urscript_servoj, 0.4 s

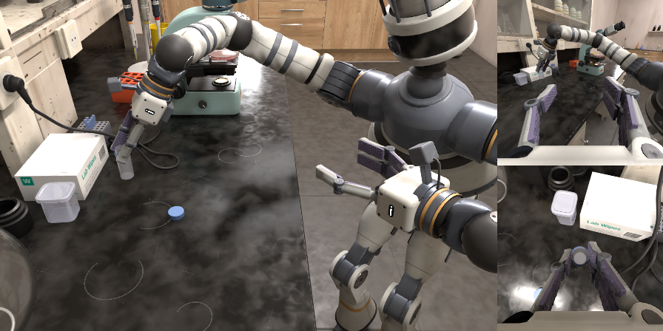R joints 160 48 58 84 -93 -76 -120, 584 -377 111, 48 -27 -83, -49 -87 1, 26. L joints 139 54 77 102 5 -53 96, 409 38 195, -16 -98 -8, -99 16 4, 80. Torso joints 323. Camera 866 307 539, -56 -61 -56, -73 69 -1
servoj([2.7969, 0.8379, 1.0122, 1.4586, -1.6224, -1.3352, -2.0872]) # right
rq_move(200) # right
servoj([2.4190, 0.9437, 1.3471, 1.7740, 0.0947, -0.9295, 1.6836]) # left
rq_move(86) # left
set_torso([0.323])

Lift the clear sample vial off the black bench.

servoj([2.7291, 0.8766, 1.2752, 1.6399, -1.6092, -1.4136, -2.2142]) # right
rq_move(254) # right
servoj([2.3762, 0.9613, 1.3333, 1.9425, 0.0871, -0.5604, 1.6293]) # left
rq_move(122) # left
